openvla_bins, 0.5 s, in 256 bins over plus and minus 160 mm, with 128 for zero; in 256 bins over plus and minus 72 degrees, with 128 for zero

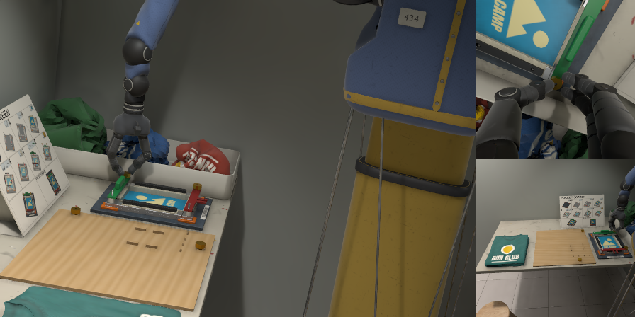R -337 30 2296, -14 95 28, -95 -5 -32, 12, tips 0 -14 172, 15 21 178, -15 21 178. Camera 803, 15 -95 -28

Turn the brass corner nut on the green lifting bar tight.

128 128 129 128 127 128 45 128 130 127 128 127 127 128 127 127
